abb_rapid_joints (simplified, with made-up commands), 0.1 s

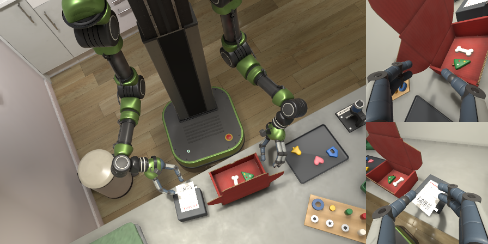R joints 20 -3 101 65 -105 27, 530 -177 994, 66 49 -57, 60 -80 0, 43, tips 0 -30 146, 12 30 147, -12 30 147. L joints 19 -2 101 41 -101 -12, 551 211 972, 75 -45 -49, -66 -45 -60, 58, tips 0 38 146, 12 -37 147, -12 -37 147. Torso joints 742. Base. Camera 905 1 2394, -41 -5 -91, 28 94 -17
T_ROB_R: MoveAbsJ [19.7,-2.6,101.2,65.4,-104.7,26.7], v10, fine, tool0;
T_ROB_R: g_MoveTo 42.7;
T_ROB_R: Set_thumb [0.0,-30.3,145.6];
T_ROB_R: Set_index [11.5,29.6,147.0];
T_ROB_R: Set_middle [-11.5,29.6,147.0];
T_ROB_L: MoveAbsJ [19.4,-1.7,100.6,41.2,-100.9,-11.9], v10, fine, tool0;
T_ROB_L: g_MoveTo 57.8;
T_ROB_L: Set_thumb [0.0,37.9,145.9];
T_ROB_L: Set_index [11.5,-37.1,146.7];
T_ROB_L: Set_middle [-11.5,-36.8,147.0];
Set_torso [742.4];
Set_base [0.0,0.0,0.0];

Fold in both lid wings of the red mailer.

T_ROB_R: MoveAbsJ [12.9,-4.2,102.2,64.1,-91.8,32.2], v300, fine, tool0;
T_ROB_R: g_MoveTo 42.5;
T_ROB_R: Set_thumb [0.0,-30.5,145.6];
T_ROB_R: Set_index [11.5,29.4,147.0];
T_ROB_R: Set_middle [-11.5,29.4,147.0];
T_ROB_L: MoveAbsJ [21.3,-3.9,101.5,50.8,-95.5,6.1], v400, fine, tool0;
T_ROB_L: g_MoveTo 57.5;
T_ROB_L: Set_thumb [0.0,37.9,146.0];
T_ROB_L: Set_index [11.5,-36.8,146.6];
T_ROB_L: Set_middle [-11.5,-37.2,147.1];
Set_base [0.0,0.1,0.0];
